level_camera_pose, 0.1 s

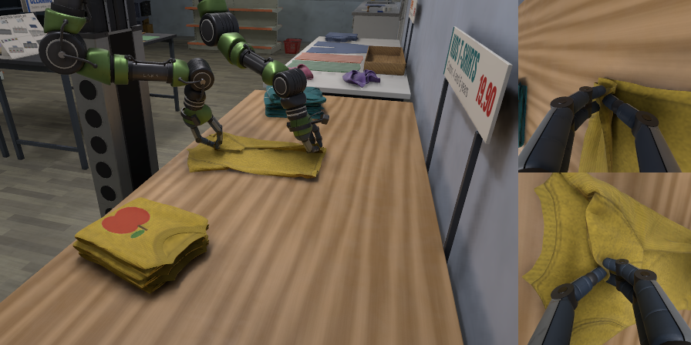R -139 472 1143, 41 89 19, 91 -42 -3, 0, tips 0 -5 145, 12 6 147, -12 5 147. L 183 476 1132, 47 77 42, -16 55 -82, 0, tips 0 5 145, 12 -7 146, -12 -7 147. Base. Camera 504, 0 45 89, 100 0 0
R465618536541589519591458497000t500500500i500500500m500500500 L546619533547577542484555418000t500500500i500500500m500500500 B500500500

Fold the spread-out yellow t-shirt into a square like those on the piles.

R465618536541589519591459497000t500533477i500472483m500473484 Lt500468477i500527485m500528484
